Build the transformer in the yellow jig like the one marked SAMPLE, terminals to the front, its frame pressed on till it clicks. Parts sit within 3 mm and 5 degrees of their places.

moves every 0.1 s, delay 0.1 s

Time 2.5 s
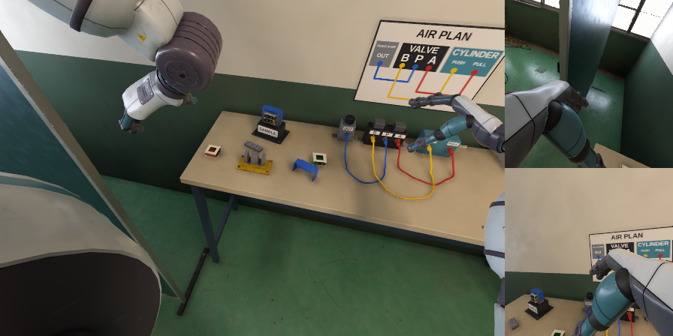C545 R615593382444567549526458587119t521486652i530630654m506630655e607627241 L448574371497575567593478529119t521513652i530370654m506370654e404451315

hold
B501499502
B503496506
B505492513
B508487521
B511483528
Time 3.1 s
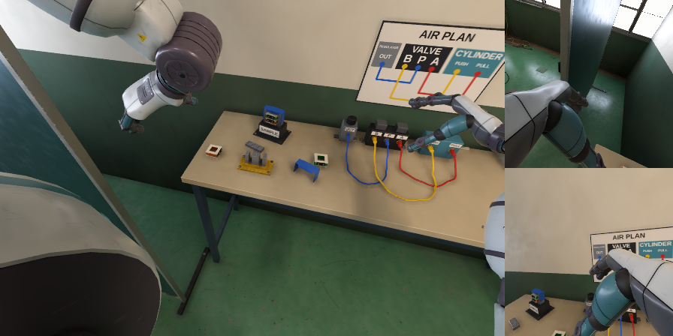C545 R615592382444567549526458587119t521486652i530630654m506630655e607627241 L448574371497575566593477530119t521513652i530370654m506370654e405451315

B515479535
B517475540
B520472546
B521469551
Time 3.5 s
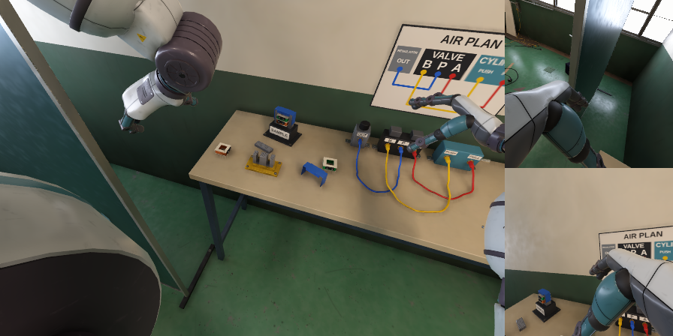C545 R615592382444567549526458587119t521486652i530630654m506630655e607627241 L448574371497575567593477529119t521513652i530370654m506370654e405451316

B524467556
B525464559
B527463562
B528461565
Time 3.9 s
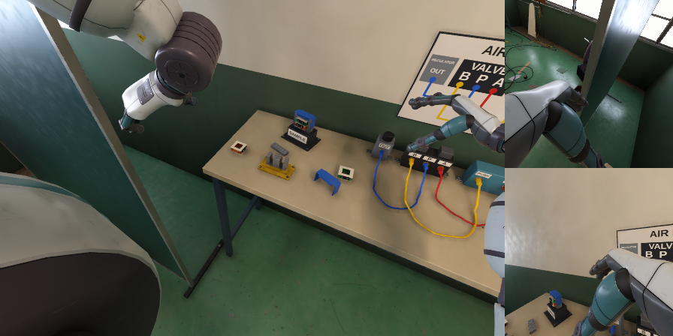C545 R615592382444567549526458587119t521486652i530630654m506630655e607627241 L448574371497575567593477529119t521513652i530370654m506370654e405451316

B529461567
B529460567
B529460567
B529460566
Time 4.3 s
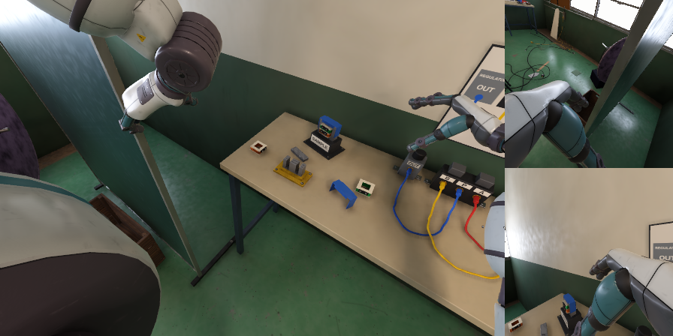C545 R615593382444567549526458587119t521486652i530630654m506630655e607627241 L448574371497575567593477529119t521513652i530370654m506370654e404451316

B528462565
B527463562
B525465559
B523467556
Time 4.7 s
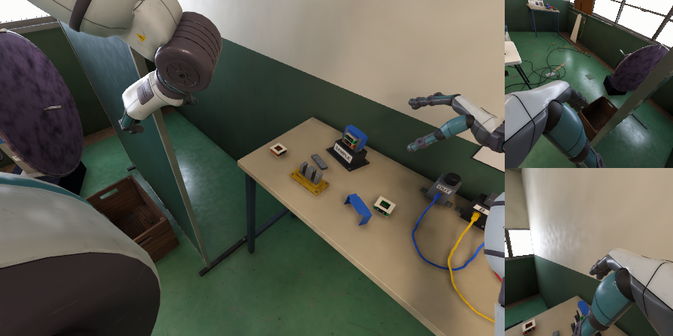C545 R615593382444567549526458587119t521486652i530630654m506630655e606627241 L448574371497575567593477529119t521513652i530370654m506370654e404451316

B521469552
B519472546
B517475540
B515479534
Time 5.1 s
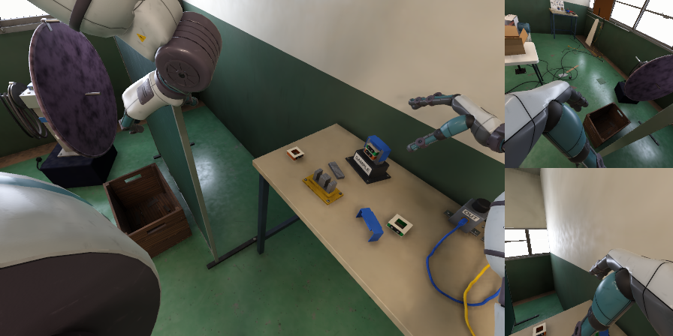C545 R615593382444567549526458587119t521486652i530630654m506630655e607627241 L448574371497575567593477529119t521513652i530370654m506370654e404451315

B512483528
B509488521
B505492514
B502496507
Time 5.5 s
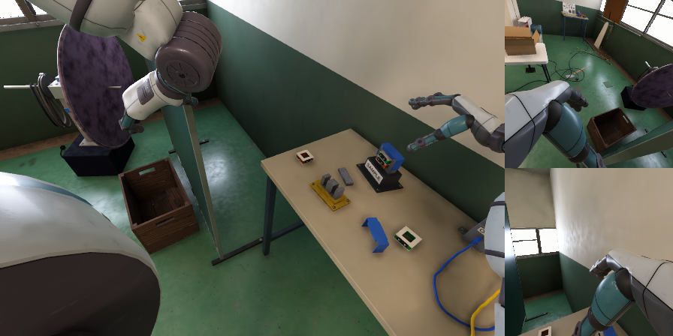C545 R615593382444567549526458587119t521486652i530630654m506630655e606627241 L448574371497575566593478529119t521513652i530370654m506370654e404451315

hold
hold
hold
hold
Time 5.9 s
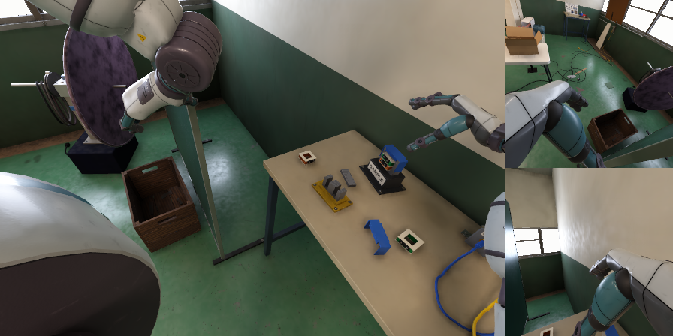C545 R615593382444567549526458587119t521486652i530630654m506630655e607627241 L448574371497575567593477529119t521513652i530370654m506370654e405451316

R493505507499499497500t500501500i500499500m500499500
R484510513498497493500t500504501i500496501m500496500
R472517522496495488500t500507501i500493501m500492500
R465522528495494485500t500508501i500491501m500490500
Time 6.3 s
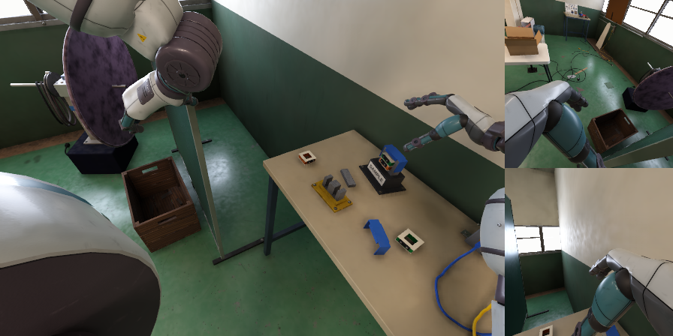C545 R612595384446570547523458588119t521488652i530628654m506629654e606626243 L448574371497575567593478530119t521513652i530370654m506370654e404451316

R460525532494493483500t500507500i500489500m500489500e508480520
R460525532494492483500t500505500i500496500m500495500e509478521
R462524531494493483500t500505500i500497500m500495500e510474523
R460525531494493483500t500505501i500499500m500498500e506473526
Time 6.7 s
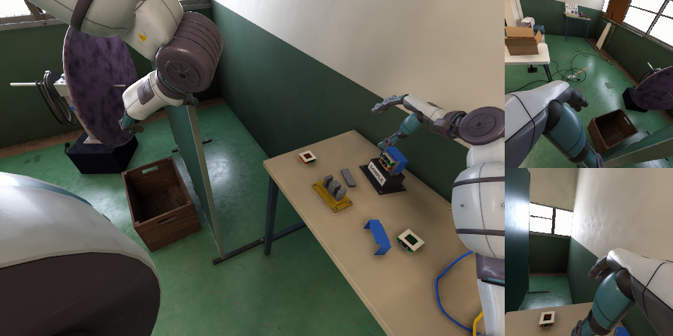C545 R598604396459583537506462592099t522497653i530616655m506617654e608619251 L448574371497575567593477530119t521513652i530370654m506370654e405451315

R460524532495493482500t500513502i500492501m500495500e509467527
R460525532495493483500t500501500i500499500m500499500e500470531
R460527531495493483500t500505500i500498500m500498500
R460527531495493483500t500495499i500503499m500501500
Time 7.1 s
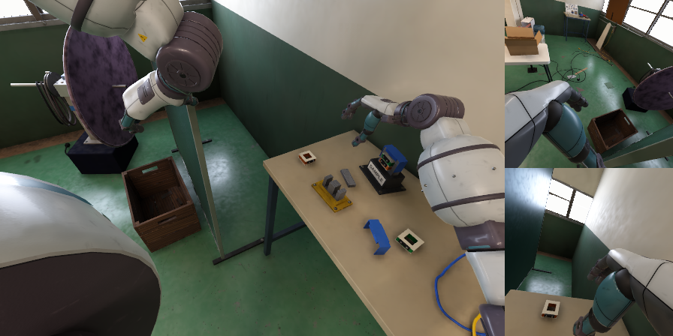C545 R583615408477594526488470595086t522506654i530612655m506614654e610607262 L448574371497575567593478530119t521513652i530370654m506370654e405451316

R460528531495493483500m500501500
R462529530495493483500
R464533528495493483500
R466535525495493483500e468477534
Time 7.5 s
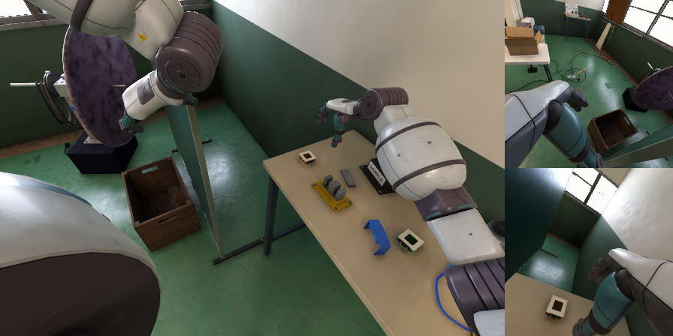C545 R569627420497598517473482595092t521502654i530615655m506614654e599600277 L448574371497575567593478530119t521513652i530370654m506370654e405451315

R471536520495493484500e477472529
R480533515496494487500e485471524
R489527508498496491500e491478516
R496520504499498494500e496485509
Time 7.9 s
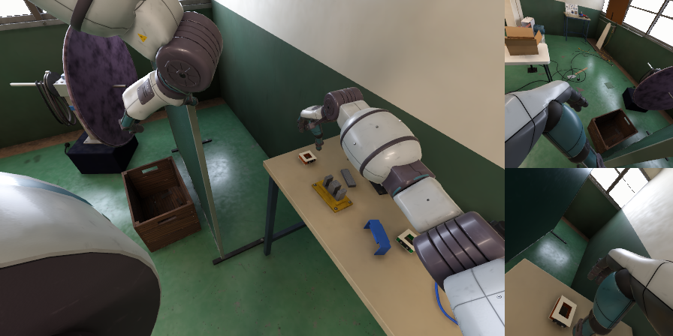C545 R558641428517598511462497592093t521502654i530615654m506615654e589590289 L448574371497575567593478530119t521513652i530370654m506370654e405451315

R499509501e499491504
R500504500499500499500e500497502
R500501499500500500500e501500500
Re500501500
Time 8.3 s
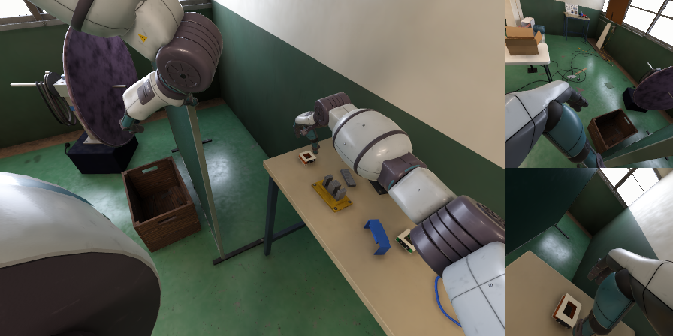C545 R557646429522597510460500592093t521502654i530615654m506615654e587586292 L448574371497575567593477530119t521513652i530370654m506370654e405451316

hold
hold
R502508496t500502500i500496500m500496500e506499499
R504514494t500506500i500492500m500493500e511497497
